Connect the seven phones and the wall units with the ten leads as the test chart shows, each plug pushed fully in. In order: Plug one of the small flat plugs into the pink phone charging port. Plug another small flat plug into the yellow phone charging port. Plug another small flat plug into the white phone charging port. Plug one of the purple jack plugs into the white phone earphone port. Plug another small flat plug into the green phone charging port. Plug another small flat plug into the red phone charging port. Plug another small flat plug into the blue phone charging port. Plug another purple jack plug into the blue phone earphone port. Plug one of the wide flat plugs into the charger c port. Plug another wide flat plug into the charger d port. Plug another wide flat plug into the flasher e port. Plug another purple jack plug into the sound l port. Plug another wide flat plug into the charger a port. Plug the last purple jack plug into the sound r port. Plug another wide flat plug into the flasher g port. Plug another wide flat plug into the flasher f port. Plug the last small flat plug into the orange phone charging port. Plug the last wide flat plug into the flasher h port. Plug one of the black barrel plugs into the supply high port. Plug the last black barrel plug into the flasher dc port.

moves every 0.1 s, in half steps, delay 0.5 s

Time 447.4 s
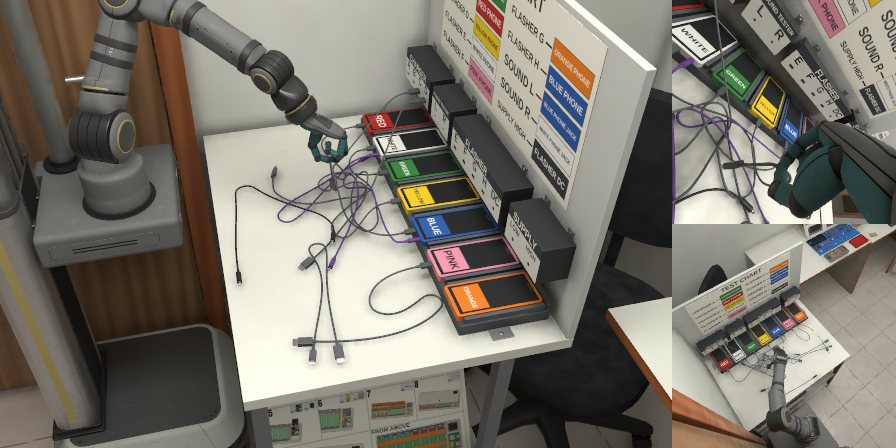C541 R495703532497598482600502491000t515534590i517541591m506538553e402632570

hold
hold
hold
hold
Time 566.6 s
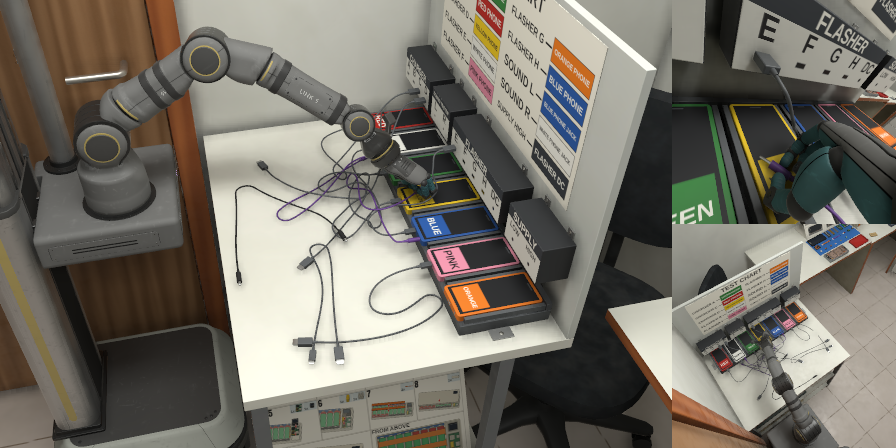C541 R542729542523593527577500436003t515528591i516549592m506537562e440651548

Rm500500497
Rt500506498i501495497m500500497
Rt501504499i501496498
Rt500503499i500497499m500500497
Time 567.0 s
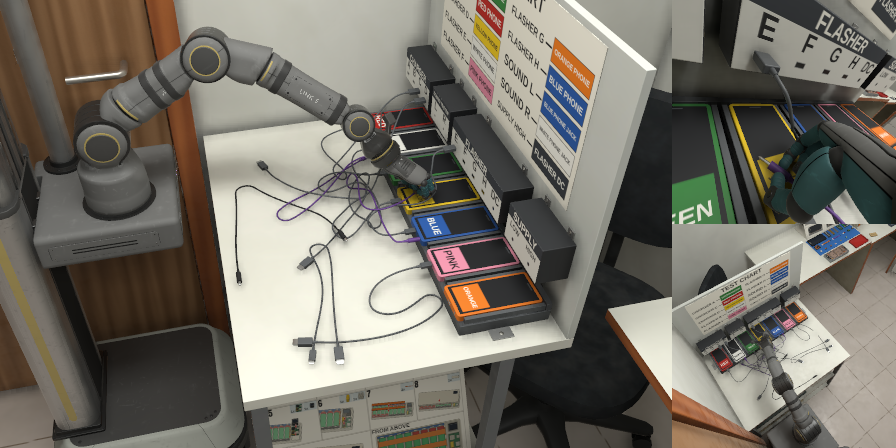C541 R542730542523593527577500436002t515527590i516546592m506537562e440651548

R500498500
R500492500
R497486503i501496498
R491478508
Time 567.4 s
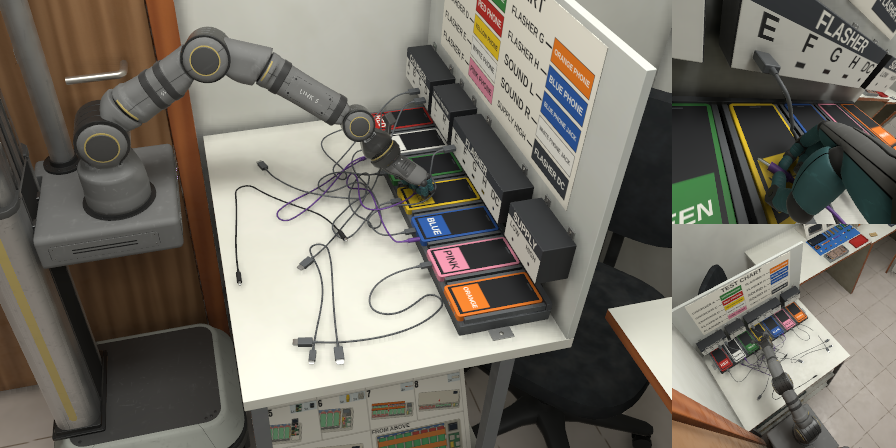C541 R542730542523593527577500436000t515529590i516544591m506537558e440651548

R484474513
R477474518
R476476521
R478480520
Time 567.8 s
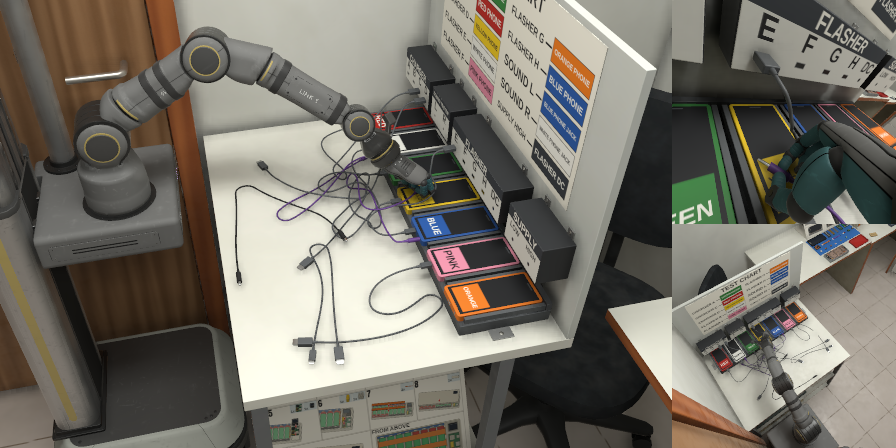C541 R542729542523593527577500436000t514528590i516545592m506537555e439651548

R484488513
R491492508
hold
R500498500
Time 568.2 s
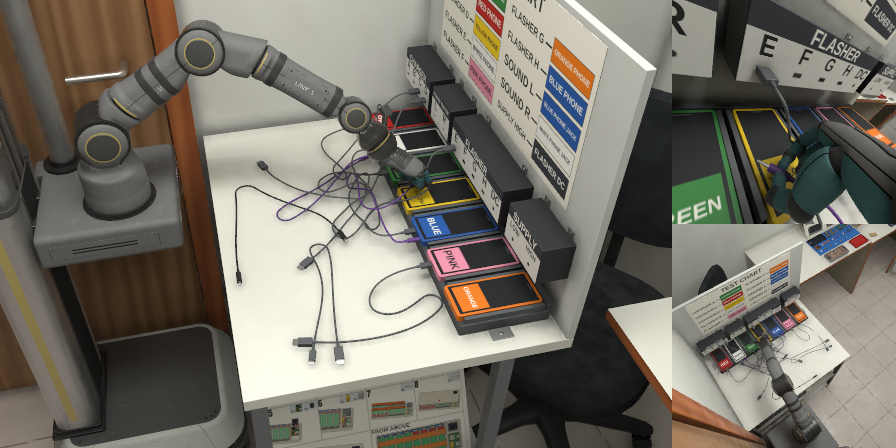C541 R540725544523593527577500436000t514528590i516545592m506537555e437648550

hold
hold
R498492510503506497500
R496486521504514494500
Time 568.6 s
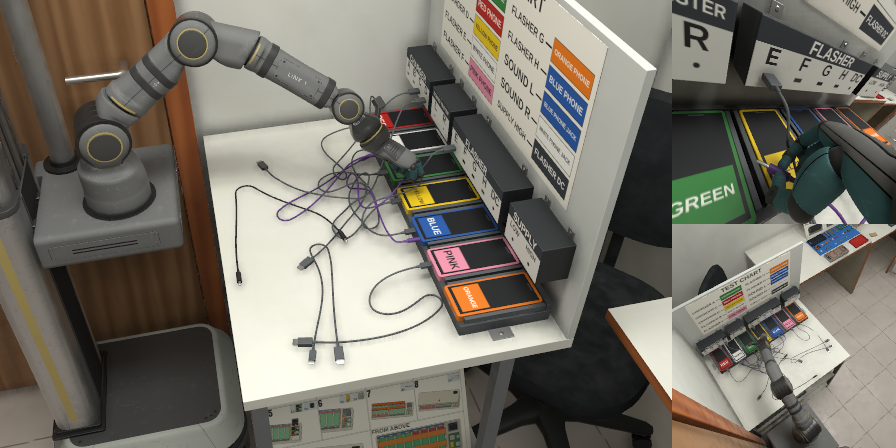C541 R536723547523593527577500436000t514528590i516545592m506537555e434645552

R493478535507520491500
R493476544509526490500
R493472549510528487500
R493472549510530487500
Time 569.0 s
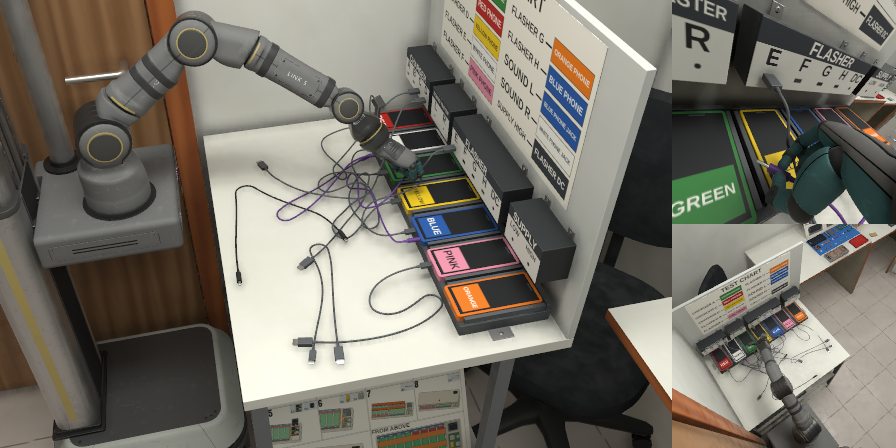C541 R537723547523593527577500436000t514528590i516545592m506537555e434645552

R496472547509530485500t501504499
R499474548509530485500
R503476549509530485500
R507480547509530485500
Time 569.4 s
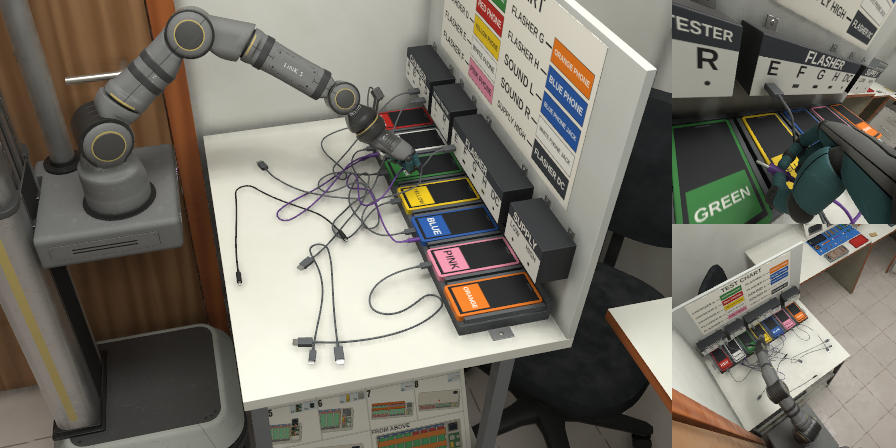C541 R536720553530591528570499428000t514528590i516545592m506537555e431644559

R510484544510530487500
R514488542508528488500
R517490540509528485500t501505498
R520492541509530485500i501495497m500500499
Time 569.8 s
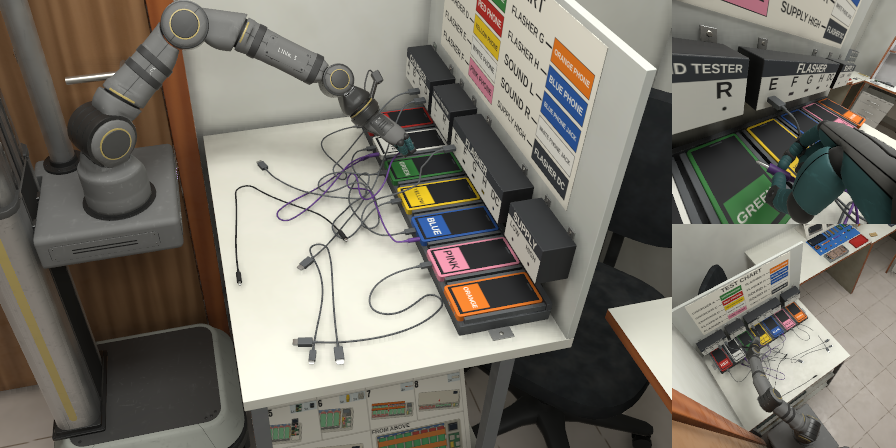C541 R535715561543587527556498417000t514528591i516545592m506537555e426647570

R524492540509530485500t501506497i501494497
R526492539510528487500t501507497i501494496m500501498
R522496532508524488500i501493496
R517498523507518491500t502508496
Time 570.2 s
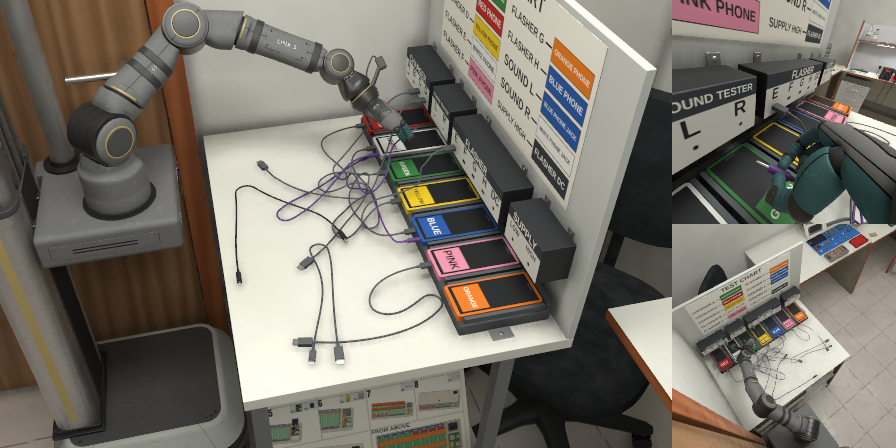C541 R538711570555581522538499407000t514528591i516545592m506537555e425655579

R508498514504510494500
R504498505t501506497i499495497
Rt501504498i498497498
Rm500499501
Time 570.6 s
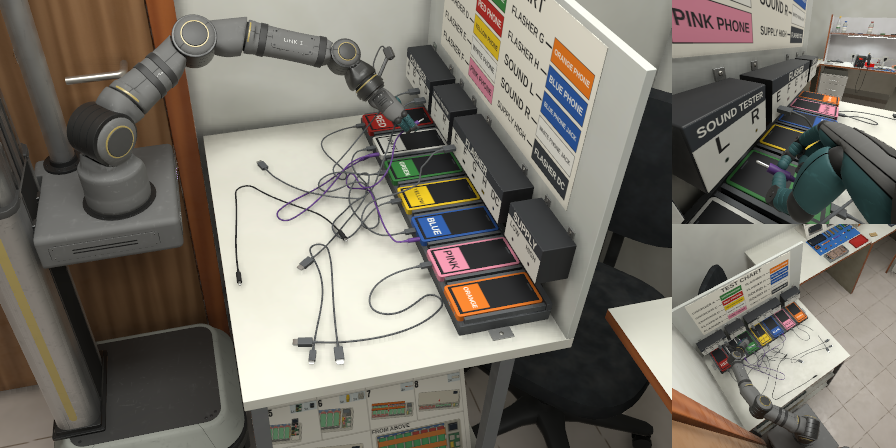C541 R542710576564575516523502403000t514529591i516544592m506537554e428662581

hold
Rm500499502
hold
R499498498
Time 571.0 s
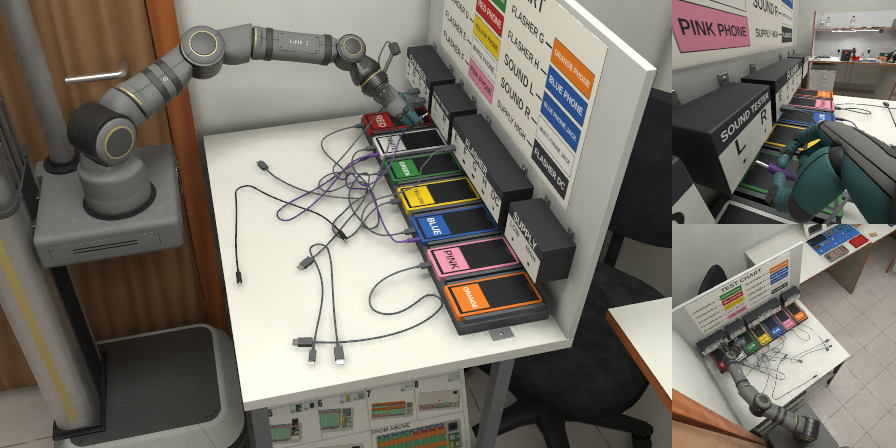C541 R544709579568572513515504401000t514529591i518544592m506538553e430667581

hold
hold
R512502502496500506500
R520504502494498511500
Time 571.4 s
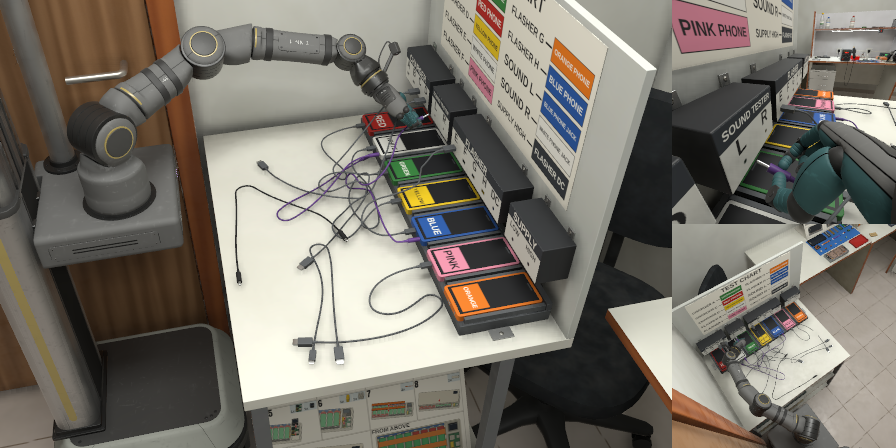C541 R544709579568572513515504401000t514529591i516545592m506537555e430667581

R518506501
hold
R502500499
hold
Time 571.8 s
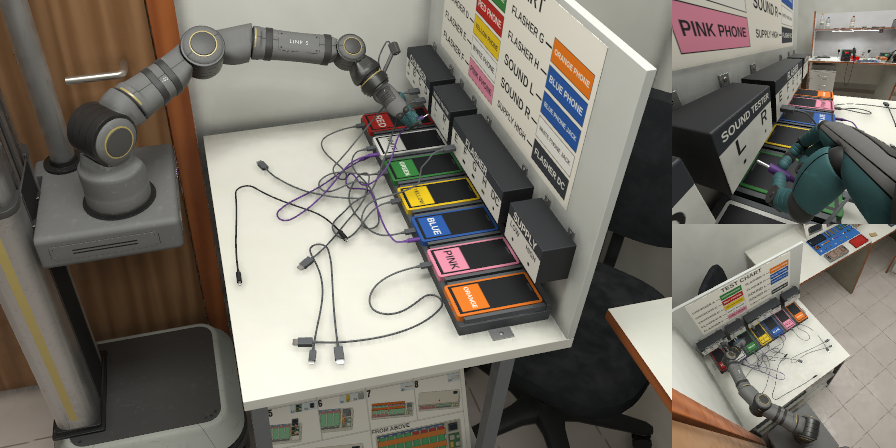C541 R544709579568572513515504401000t514529591i516545592m506537555e430667581

hold
R503500501i501496498
R505498502t501505498
Ri501495498m500501499
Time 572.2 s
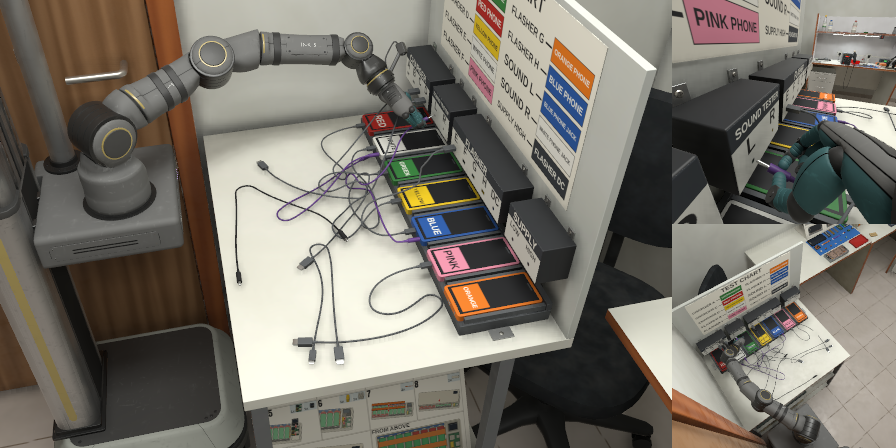C541 R546710580565576511516502401000t514529591i516545592m506537555e435671577

R506498499
hold
R506500499
hold
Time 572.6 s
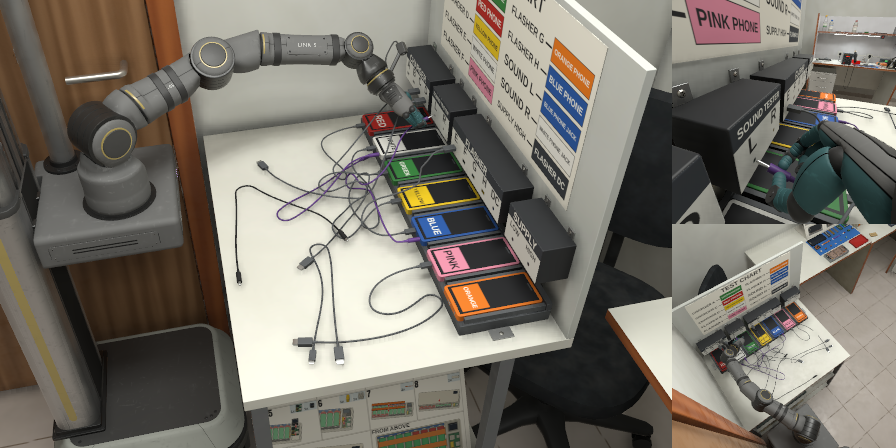C541 R547710580565576512516502401000t514529591i516545592m506537555e435671577

hold
Rt501506497i501495497m500500499
Ri501494496
R502498499t502507497i501493496
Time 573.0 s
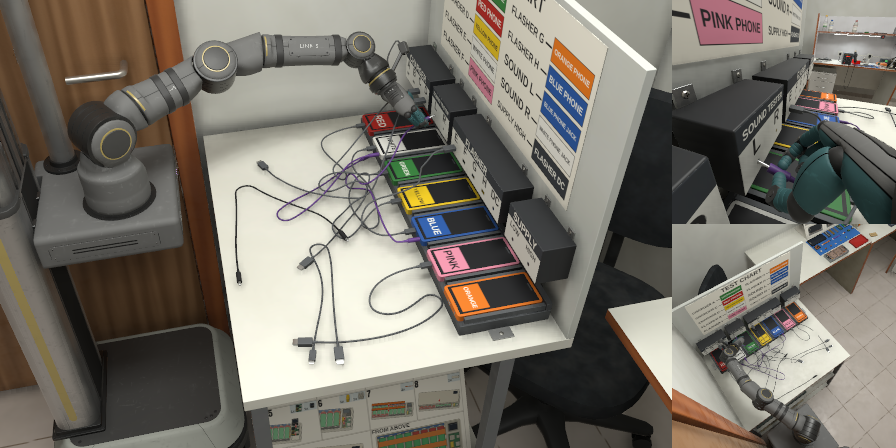C541 R548710580565576512516502401000t514529591i516545592m506538554e437672576

Rt502508496
Rt502509496i502492495m500500499
Rt502511494i502490493
R502494499500498500500t502512494i502489493
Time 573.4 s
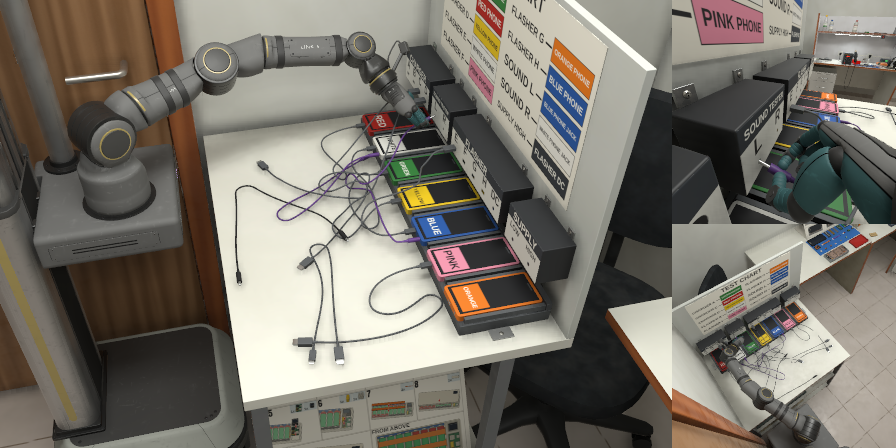C541 R548710580565575512516502401000t514529590i516545592m506538554e437673575

R502492499498494501500
R502490499
R502490499t503512494
R504490500i502488492
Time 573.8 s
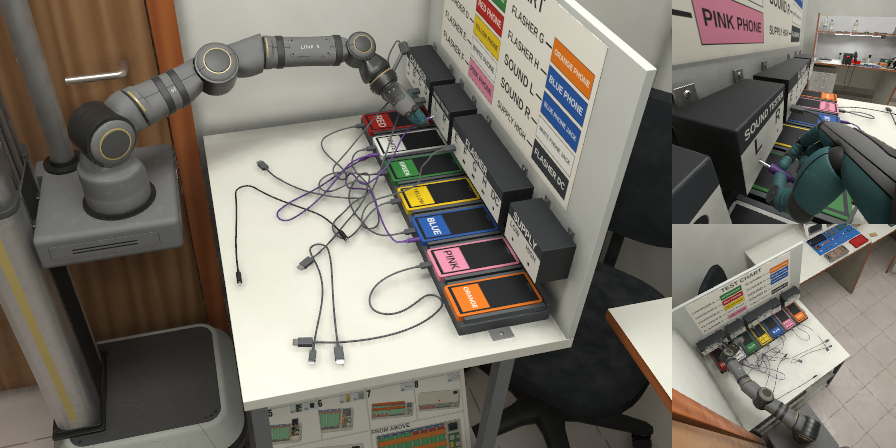C541 R548710580565576512516502401000t514529590i516544592m506538553e437673575

R504490500
R504492500
R504494500
hold
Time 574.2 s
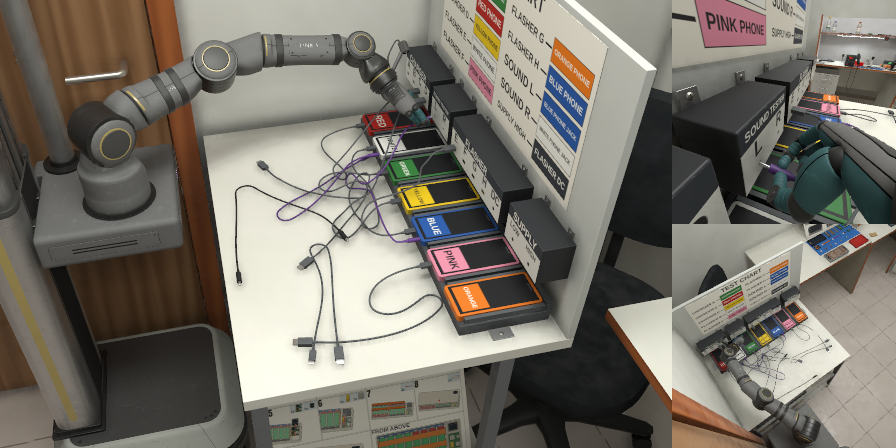C541 R548709580564576513518501402000t513529590i517545592m506538552e437672576

hold
hold
hold
hold
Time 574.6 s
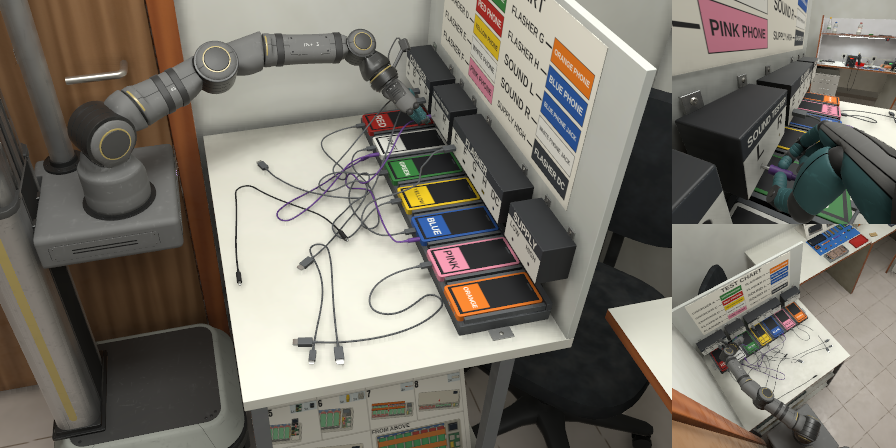C541 R548708580564576513518501402000t513529590i516545592m506538552e437672575

hold
R502496499t503514492i503486490
R499496498t504517489i504483487
R502496499t504518489
R504498500
R507498501501500497500
R509498501503500497500i504483486
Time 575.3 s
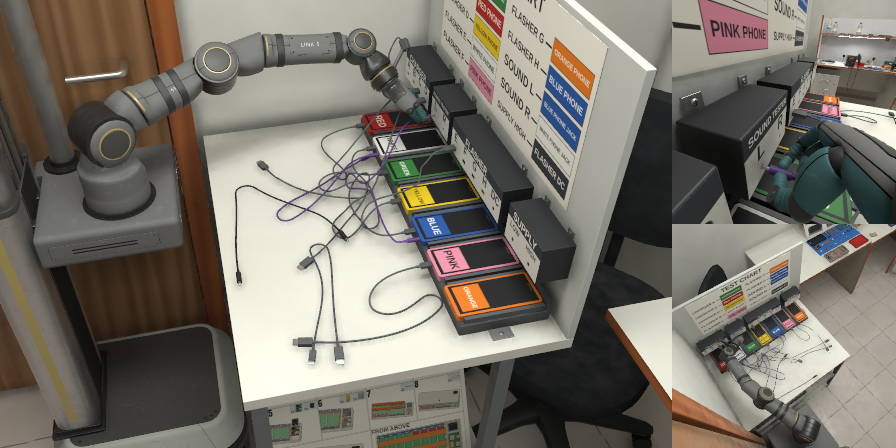C541 R548708580564576513518501402000t513529590i516545592m506538552e438672575

R511498500503500492500
R511496500502500490500
R512498502502500490500
R512498502501500493500
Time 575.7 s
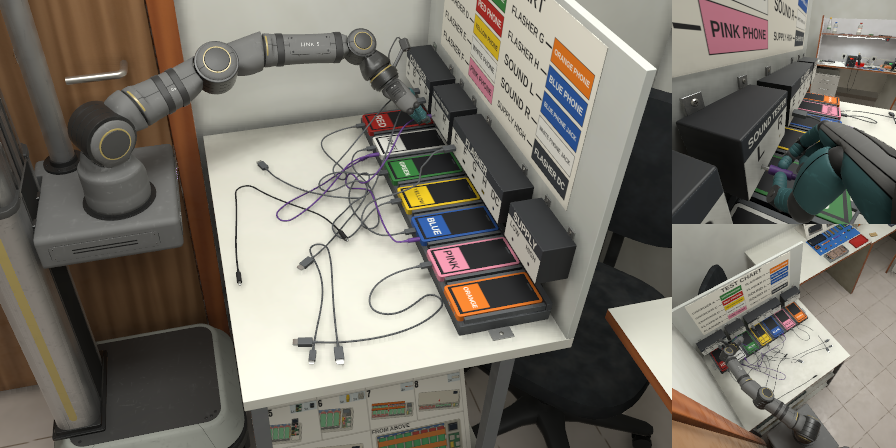C541 R548708580564576513518501402000t513529590i516545593m506538552e438672575

R514498503501500493500
R516498502501498493500
hold
hold
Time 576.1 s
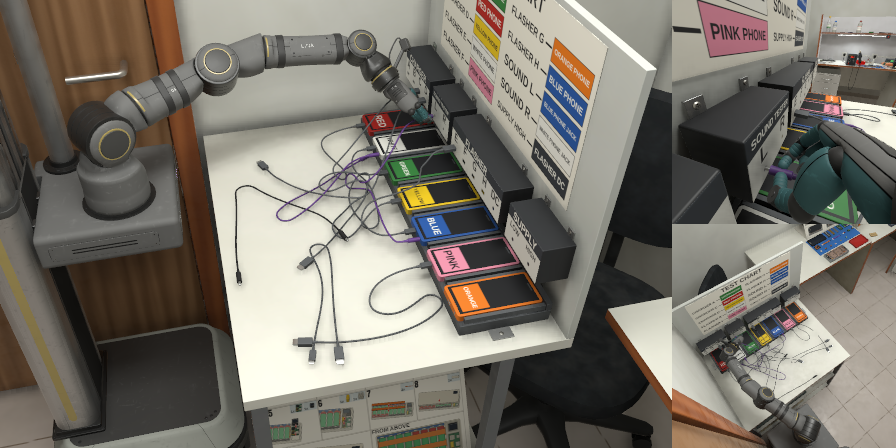C541 R550708581566574513518502402000t513530590i516545593m506538552e438673575

hold
hold
R504500498t503509496i502490494
R502500499t500500501i500499500
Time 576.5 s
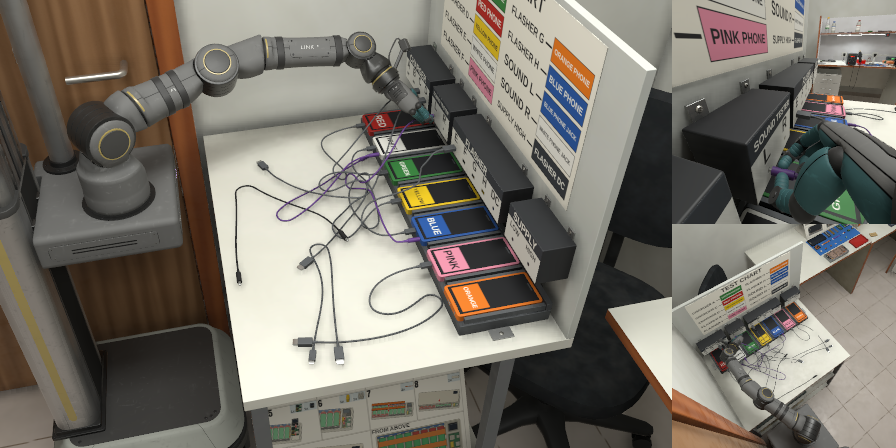C541 R551708581569571514518502402000t512530590i516545593m506538552e438674575

Rt500499500i500501500
R501500497t500498500i500502500
R495502498t500498500i500502500
R485502496t500497500i500503500
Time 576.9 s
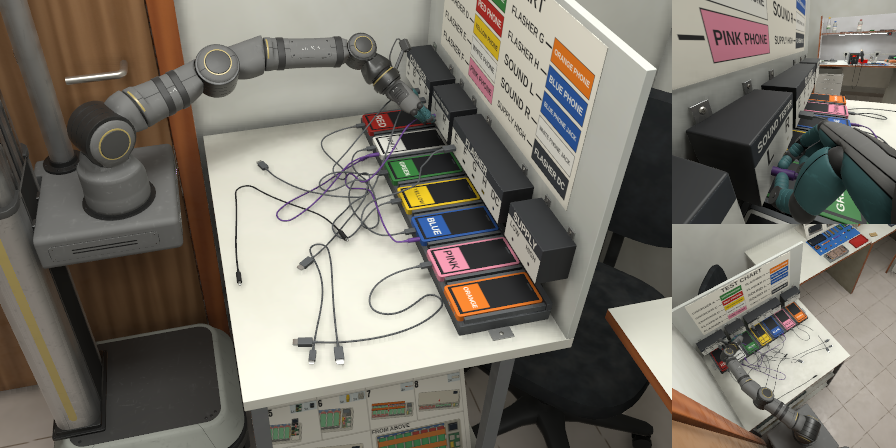C541 R551708581570570514519502402000t512530590i516545593m506538552e438674575

R473500494t501493501i499509499m500499504
R469500494t502494501m500500505
R474500496t502498500i499504499m500500506
Rt502502500m499500505
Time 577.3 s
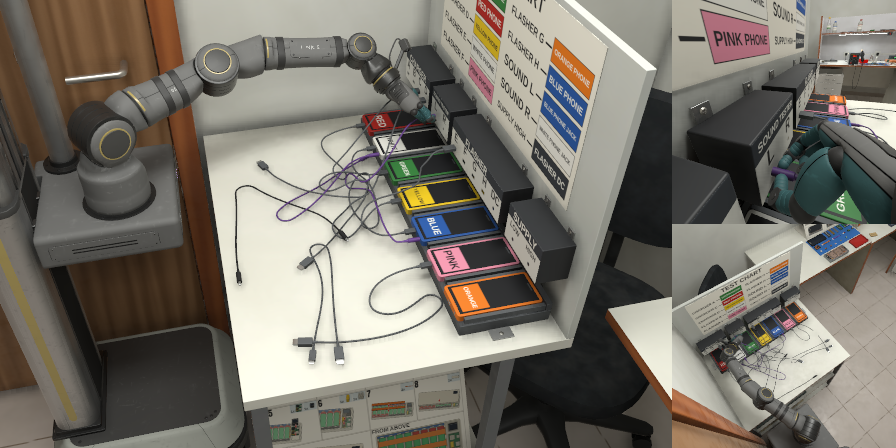C541 R551708581570570515519502402002t511528590i516547593m506538552e437673576

Rm499500504
Rm500500503
hold
R501496497t500497500i500503500
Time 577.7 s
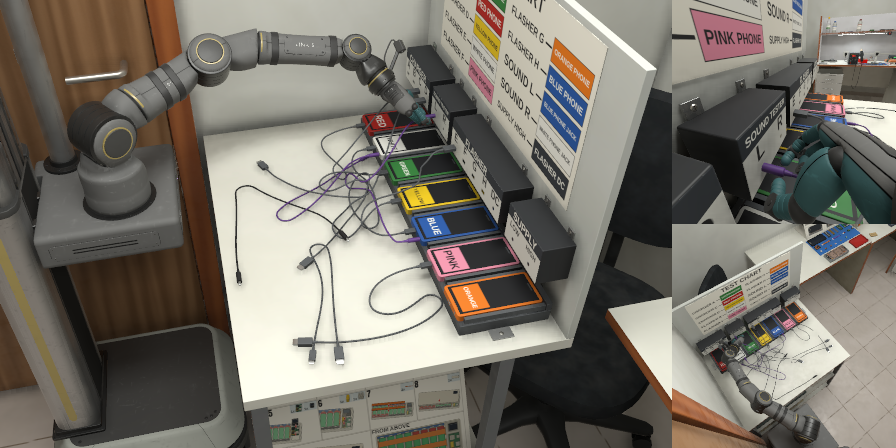C541 R547708581570570515519502402012t513522591i515555592m506537556e431668580

R498486496t500496500i500504500
R495474498
R485462496
R471456493
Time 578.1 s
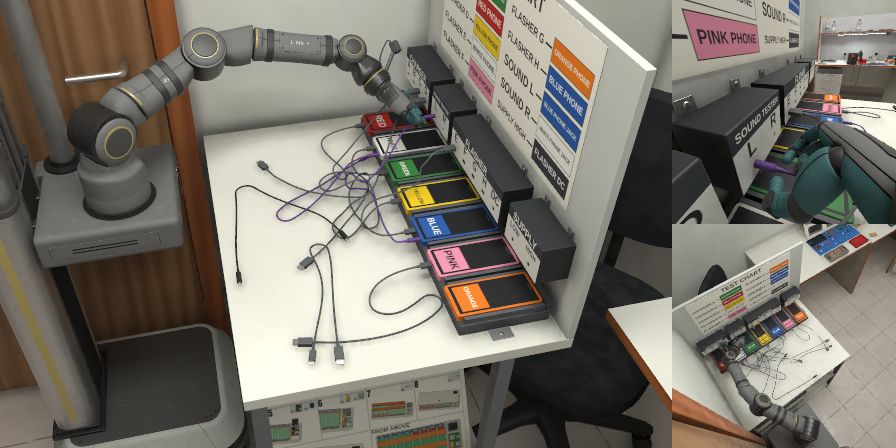C541 R546708580570570515519502402009t514524591i514555592m505537561e431668581

R451464486
R431476482
R420488480
R421492479498500501500
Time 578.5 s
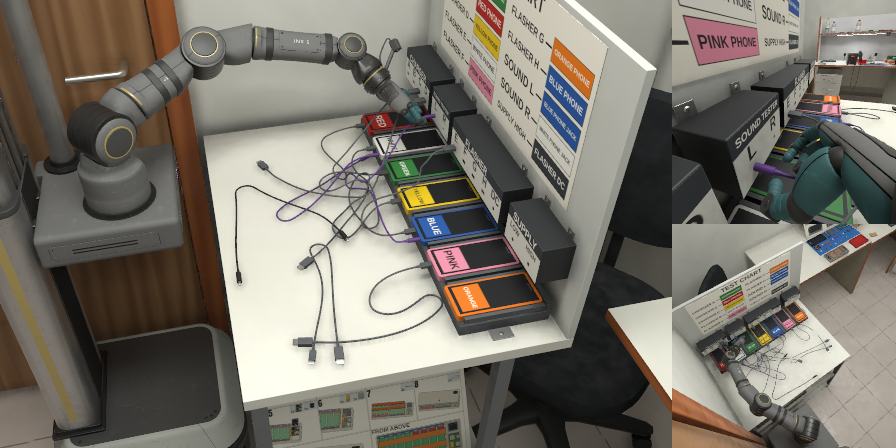C541 R546706580570570515519502402015t514521591i514558592m506537562e430665581

R445494484488488503500
R476494491475474507500
R501496497456454510500
R514498503444442511500
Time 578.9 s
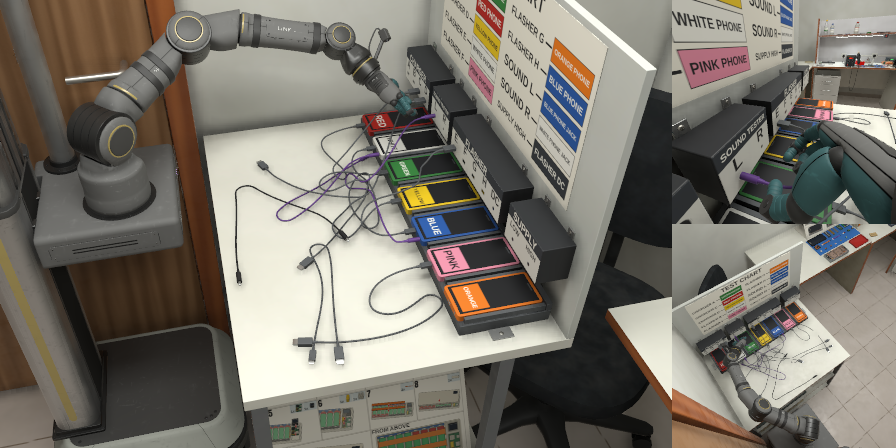C541 R539700579570570515519502402015t514520591i514559592m506537562e422658584

R517500508438434513500
R516500511436430514500
R514500512436430514500
R508502514436430512500
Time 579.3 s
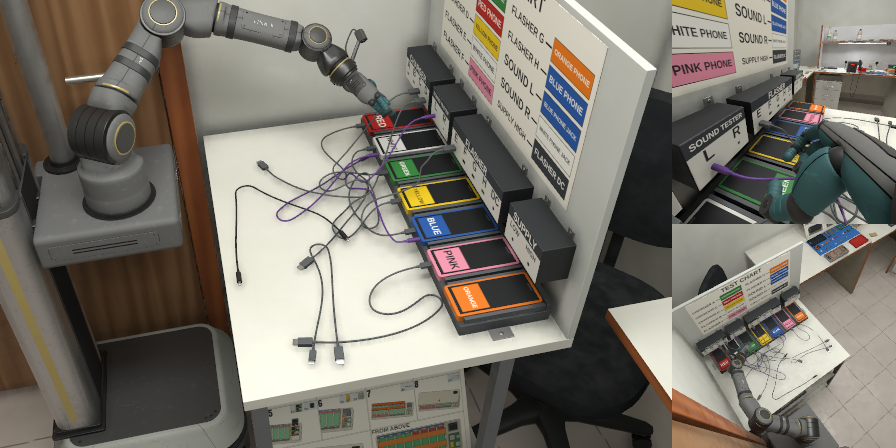C541 R528699576568572515526496403015t514520591i514559592m506537562e411651586

R504502515438430512500
R499502518438428512500
R495502519438428512500
R491504519439426511500
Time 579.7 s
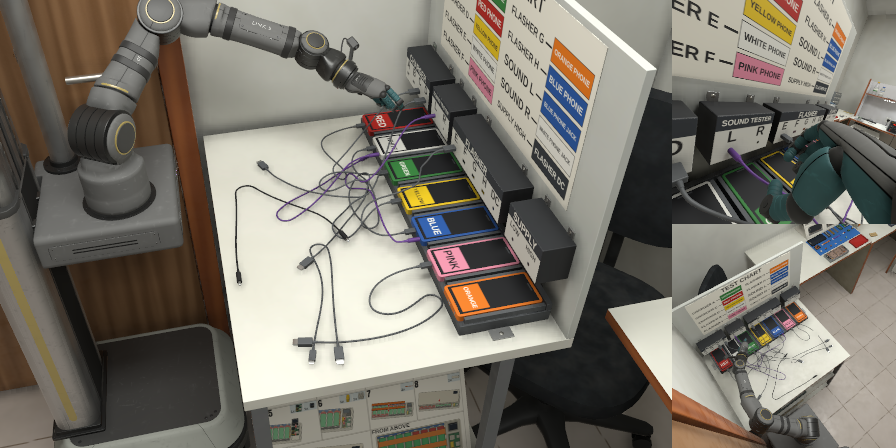C541 R530699577557581511560469426015t514520591i514559592m506537562e411649585

R487504521440426508500
R483506520442424507500e514458437
R476506521444424507500e517458428
R471504519446422506500e516462426
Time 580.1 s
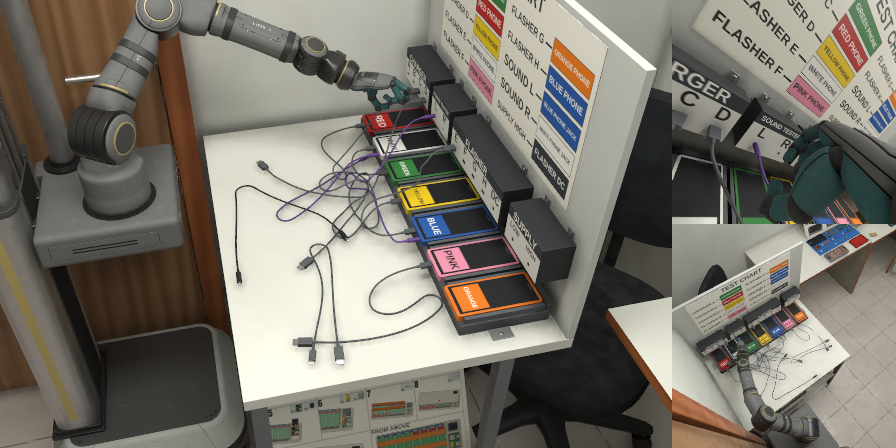C541 R531700580547588500585454473015t514520591i514559592m506537562e412645581

R467504519448420505500
R461506517450418504500
R456510514452416505500
R451510512456416504500
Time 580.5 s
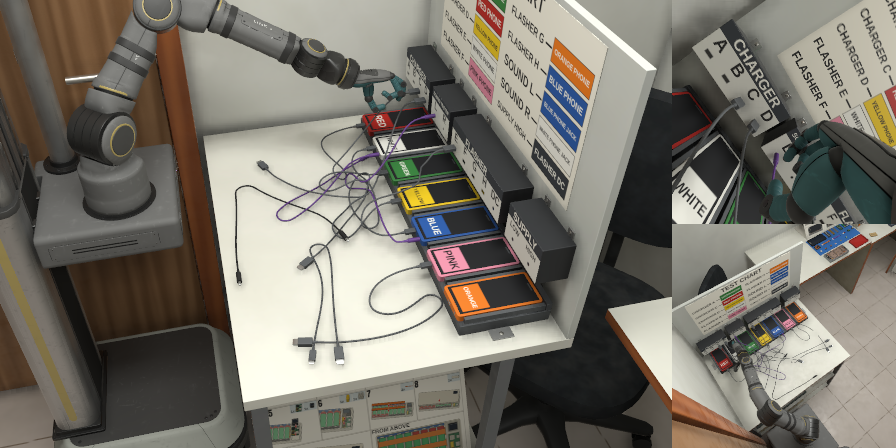C541 R529701583545588487587460529015t514520591i514559592m506537562e414639573

R446510510460414502500
R442510507464412502500
R437510505468410501500
R434512502470408502500
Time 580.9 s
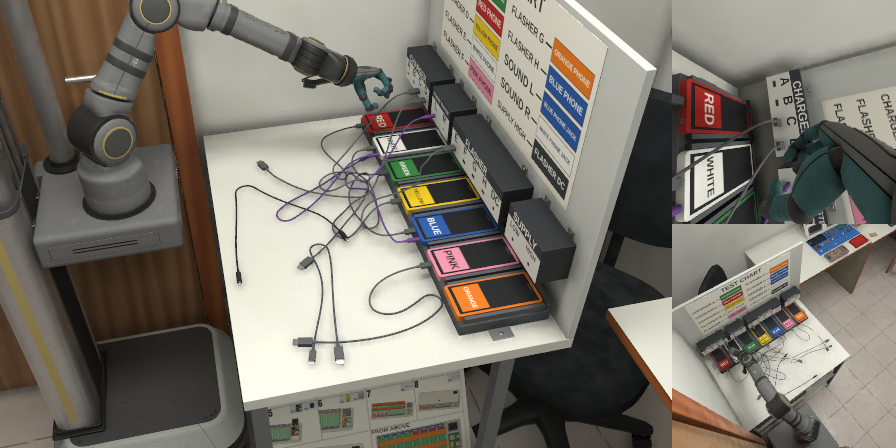C541 R523702587550584482562480576015t514520591i514559592m506537562e415634563

R428512500477408501500
R425510497481406502500
R421512493486406504500
R417512490492404506500
